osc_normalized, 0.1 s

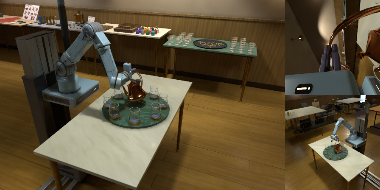R 546 96 259, 17 98 4, 4 3 -100, 5. Base. Camera 1141 -1176 827, -34 81 -47, 92 39 0

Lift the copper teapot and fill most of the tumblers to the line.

[-0.045, 0.009, 0.018, -0.022, -0.092, -0.002, 1.00, 0.000, 0.000, 0.000]
